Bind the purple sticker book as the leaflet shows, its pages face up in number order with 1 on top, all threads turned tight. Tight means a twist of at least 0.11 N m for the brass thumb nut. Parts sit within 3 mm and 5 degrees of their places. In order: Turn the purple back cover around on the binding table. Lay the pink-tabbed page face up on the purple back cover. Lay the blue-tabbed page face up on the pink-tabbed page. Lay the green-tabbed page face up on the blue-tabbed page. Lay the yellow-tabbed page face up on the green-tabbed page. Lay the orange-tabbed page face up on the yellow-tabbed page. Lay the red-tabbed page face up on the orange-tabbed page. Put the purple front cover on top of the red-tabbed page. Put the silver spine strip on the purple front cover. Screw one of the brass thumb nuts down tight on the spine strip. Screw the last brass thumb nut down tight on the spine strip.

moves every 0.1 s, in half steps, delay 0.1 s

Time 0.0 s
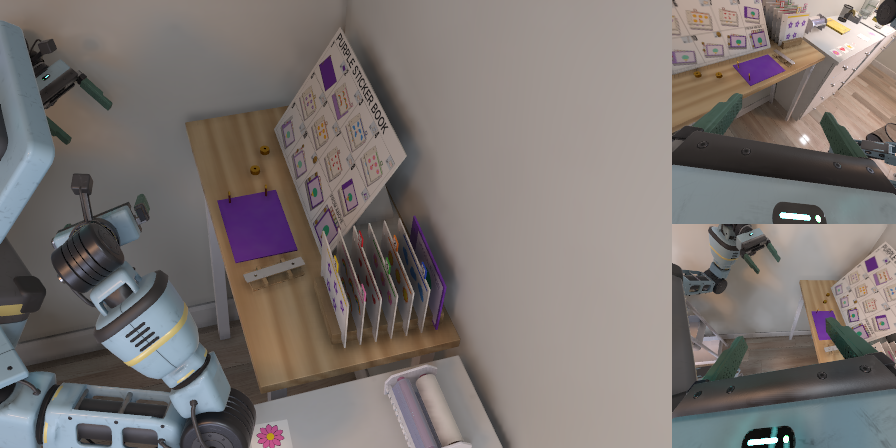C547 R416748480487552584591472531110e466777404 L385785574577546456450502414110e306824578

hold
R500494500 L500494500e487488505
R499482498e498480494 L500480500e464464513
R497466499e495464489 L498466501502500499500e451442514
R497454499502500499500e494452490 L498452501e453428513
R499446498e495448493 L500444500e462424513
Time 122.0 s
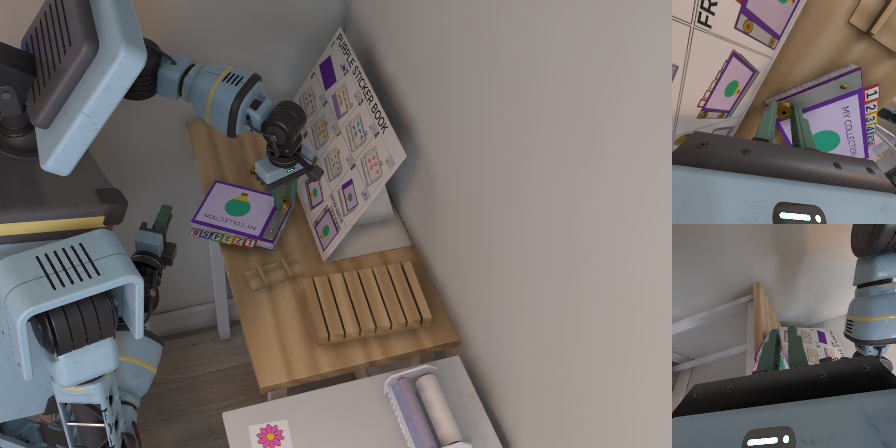C547 R423818550515497599509401495012e414832419 L481827564500600500414500449020e409760588

L500500500500606500500
L500500500498604501500
L500500500501604502500
L500500500501606502500
L500500500501606502500
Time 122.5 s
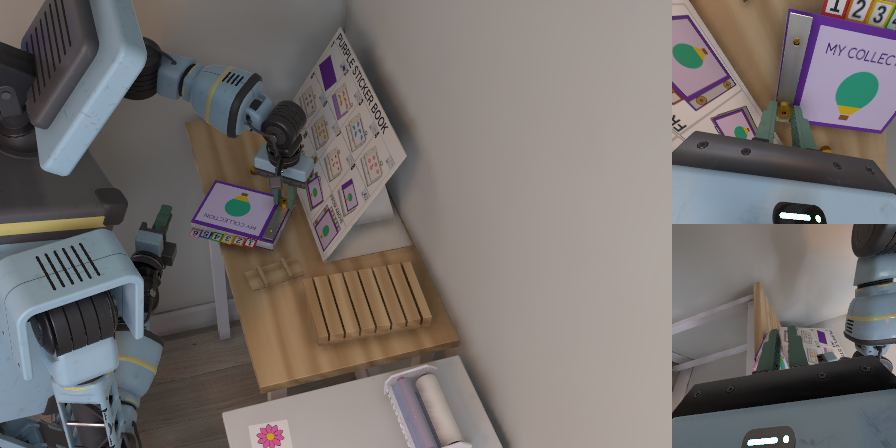C547 R423818550515497599509401495012e414832419 L481827564500600500411500545020e409760588

L500500500501606502500
L500500500500600500500
L500500500498578501500
L498500501501550502500
L500500500500536500500
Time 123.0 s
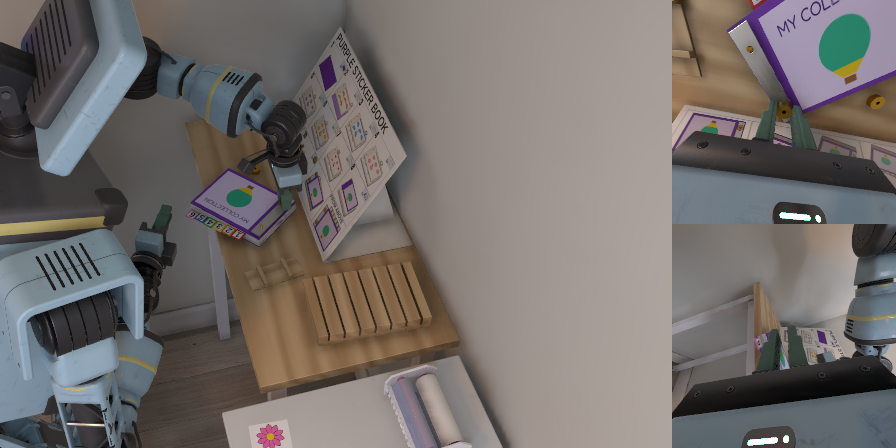C547 R423818550515497599509401495012e414832419 L481827564500600500475500597020e409759588

L500500500500536500500
L500500500500536500500
L500500500500532500500
L500500500500520500500
hold
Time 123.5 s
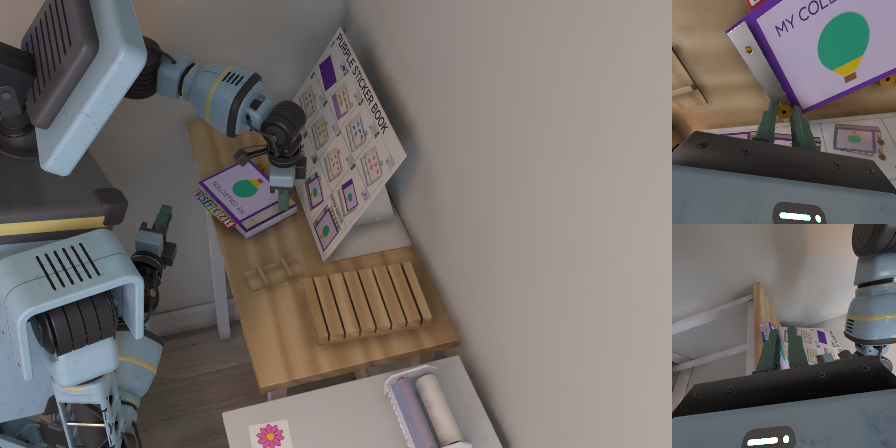C547 R423818550515497599509401495012e414832419 L481827564500600500506500600020e409759588

hold
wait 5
L500500500500484500500
L500500500500466500500
L500500500500458500500
L500500500500458500500
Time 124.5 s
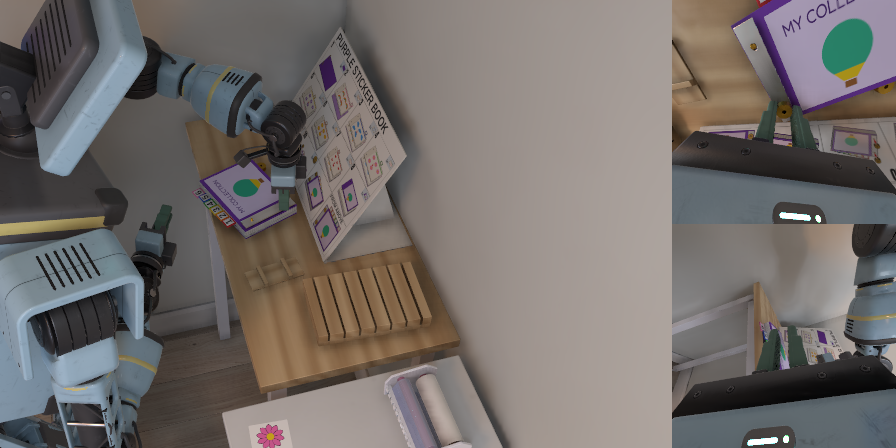C547 R423818550515497599509401495012e414832419 L481827564500600500496500600020e409759588

L500500500500460500500
L500500500500460500500
L500500500500460500500
L500500500500464500500
L500500500500478500500
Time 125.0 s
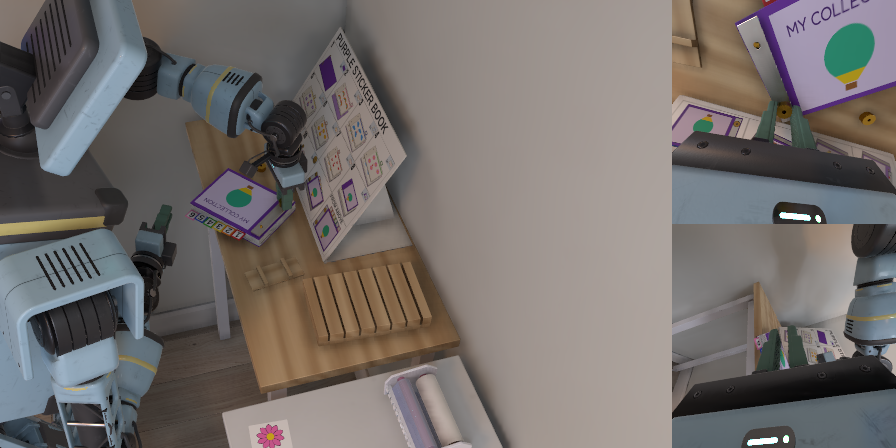C547 R423818550515497599509401495012e414832419 L481827564500600500458500591020e409760588

hold
hold
L500502500
L500506500500498500500
L500506500500488500500
L500506500500476500500
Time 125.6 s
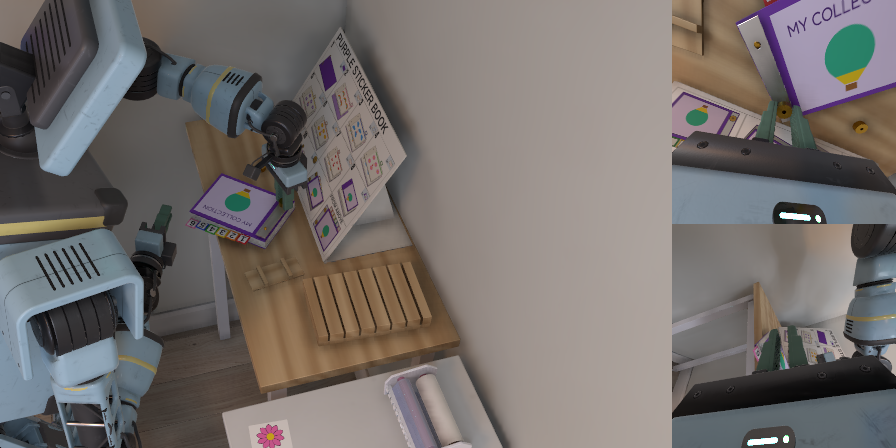C547 R423817550515497599509401495012e414832419 L481827564500600500448500586020e409760588

L499506498500470500500
L499506498500470500500
L499506498500470500500
L500506500500472500500
L499506498500482500500
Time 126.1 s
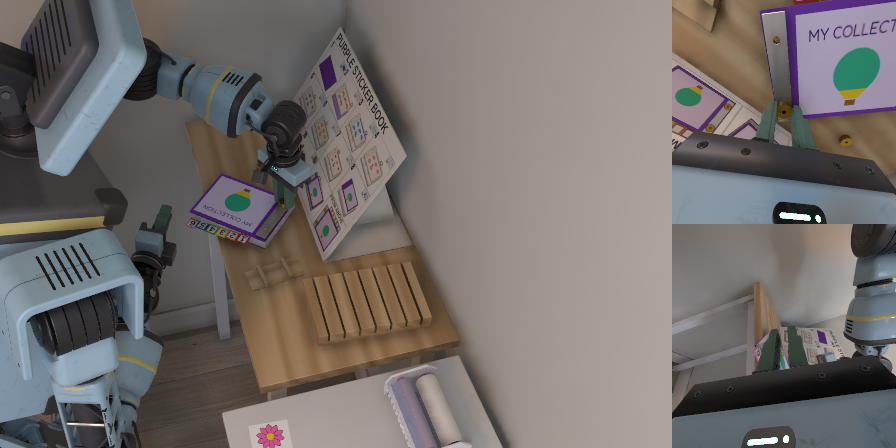C547 R423818550515497599509401495012e414832419 L481827564500600500427500569020e409760588

hold
hold
L499504498499460498500
L499504498499420498500
L499502498500406500500
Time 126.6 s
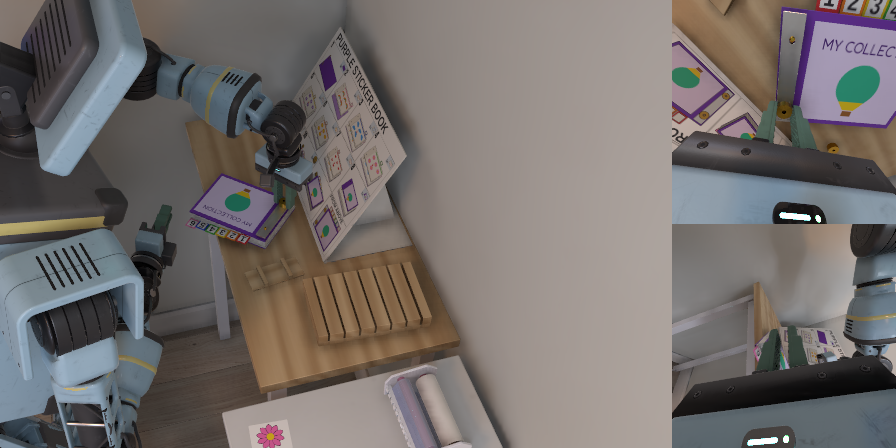C547 R423818550515497599509401495012e414832419 L481827564501600500412500548020e408760588

L501502497500404500500
L501500497499404498500
L502500499499406498500
L500500500499404498500
L500500500499404498500
